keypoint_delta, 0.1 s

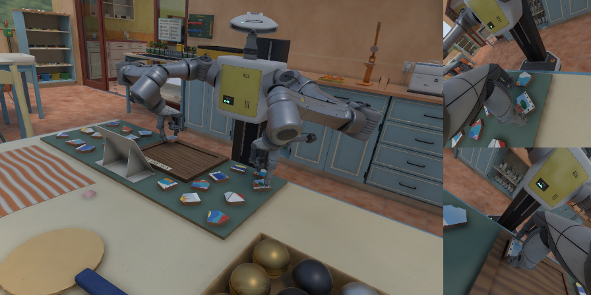R -170 392 1053, 9 99 6, 62 -11 78, 26, tips 13 19 134, 16 76 135, 7 47 72, -11 45 64. L 161 389 770, 0 100 2, 21 2 -98, 45, tips 12 -9 134, 16 -93 135, 6 -47 80, -11 -43 72. Base. Camera 444, 3 37 93, 100 -8 0

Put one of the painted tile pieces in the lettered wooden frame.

R500505501509498511490501488t500506499i501494499m500500500r500500500 L500500500t499501500i500500500m500500499r500500500 B500500500
